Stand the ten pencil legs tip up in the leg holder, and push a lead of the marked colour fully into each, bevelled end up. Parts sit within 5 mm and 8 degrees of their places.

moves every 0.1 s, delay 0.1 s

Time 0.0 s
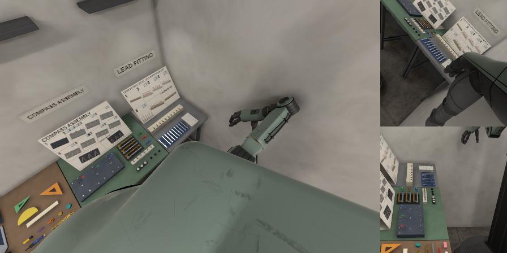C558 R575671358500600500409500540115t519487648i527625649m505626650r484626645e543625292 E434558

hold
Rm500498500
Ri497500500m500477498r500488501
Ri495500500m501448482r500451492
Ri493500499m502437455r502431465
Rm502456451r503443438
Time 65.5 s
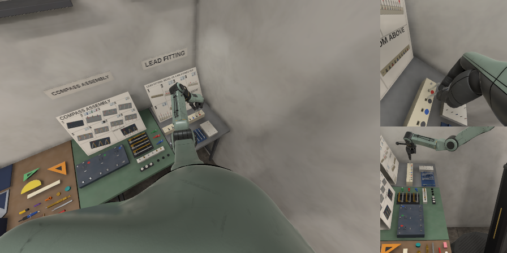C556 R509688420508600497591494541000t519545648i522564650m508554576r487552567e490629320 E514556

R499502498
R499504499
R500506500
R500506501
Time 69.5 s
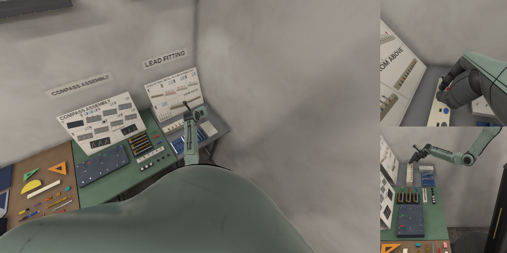C556 R509699419474580554591503541000t521544648i522566650m508554576r487552567e499653287 E514556

R506499487t501501499i500499499
R502500478496500498500i500499499
R496500471492500496500t500499500i500502500m500500502r500499502
R487502466487500494500t499497501i499505501r500498506
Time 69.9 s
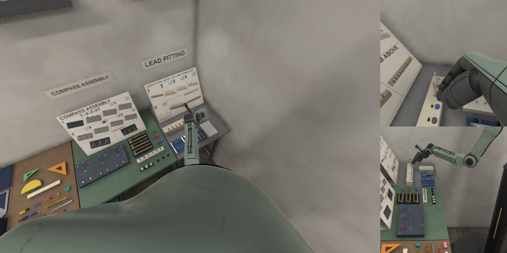C556 R510698412475583551591503540000t521545647i522565649m508554576r487552567e499655282 E514556

R478504462482500491500m500499508r500499506
R474505460480499490500t499498501m500499505r500499507
R474505459479499490500t499499501i500502500m500497506r500499506
R474506459479499490500m500498505r500498505
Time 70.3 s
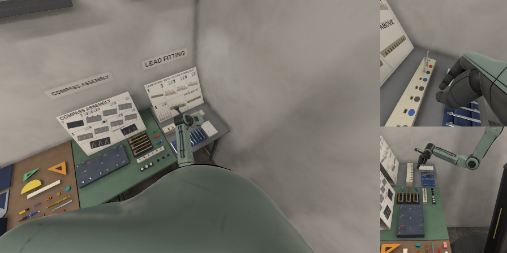C556 R502701394487595528592501540000t520542648i521570650m508552583r487550576e496657277 E514556

R474506460479499490500
R474506460479500490500m500501502
R475507461479500490500m500501502
R478510467479500491500
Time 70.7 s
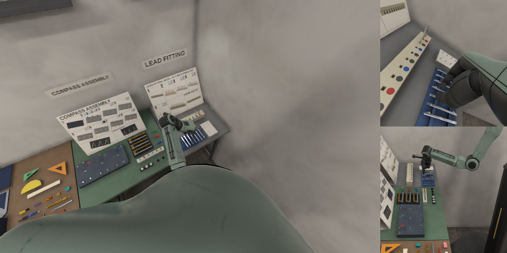C556 R491703375502600499591499540000t520542649i522571650m508551588r487548579e491657277 E514556

R483513475481500491500m500501502
R489514488485499493500
R495513497489499495500
R499507500494500497500
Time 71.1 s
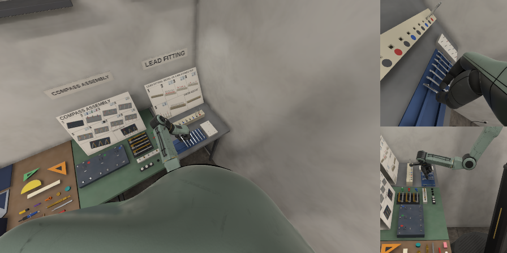C556 R486709365514596475591497542000t520542649i522571650m508552590r487548579e485654282 E514556

hold
hold
R500504499
R499509500500499501500
